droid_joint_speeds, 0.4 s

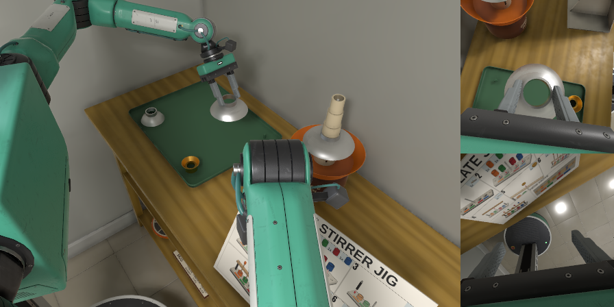R joints 98 50 -84 124 -79 97 -106, 460 -198 354, 0 0 -100, 0 -100 0, 110. L joints 92 76 -101 101 -66 58 -53, 570 394 234, 20 -50 -84, -93 -36 -1, 50. Torso joints 760. Camera 332 -462 878, 19 68 -71, 96 -29 -2

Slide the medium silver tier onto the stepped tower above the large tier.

[0.01, 0.00, 0.00, 0.00, 0.01, 0.00, 0.00, 0.00, 0.20, -0.45, 0.08, -0.27, 0.04, 0.14, 0.28, 0.63, -0.002]
